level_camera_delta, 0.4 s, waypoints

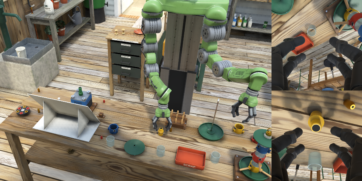R 184 1194 1260, -1 98 -20, 100 0 -2, 50, tips 18 -33 146, 18 33 147, -18 33 146, -18 -33 146. L 593 959 1102, -16 98 -13, 62 0 -79, 44, tips 18 30 146, 18 -30 147, -18 -29 146, -18 30 147. Base. Camera 1270, 1 58 81, 100 -1 0

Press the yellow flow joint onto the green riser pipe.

R499515500500500500487t500508500i500492500m500492500r500508500 L500500500500500500501t500500500i500500500m500500500r500500500
